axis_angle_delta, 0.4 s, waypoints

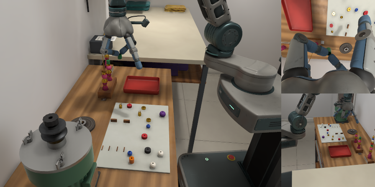R 578 -73 221, -1 0 -100, 78 63 0, 7, tips 0 -13 127, 107 0 151, 0 13 127, -107 0 150. Base. Camera 571 719 555, -8 -84 -53, -100 9 1

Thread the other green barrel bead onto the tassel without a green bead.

position: 5.7 -7.2 -0.1; rotation: 0.02 -0.09 -1.00 3.7; gripper: 0.4; thumb: 0.0 0.1 -0.1; index: 0.0 0.0 -0.1; middle: 0.0 -0.1 -0.1; ring: 0.0 0.0 0.0
base: 0.0 0.0 0.0
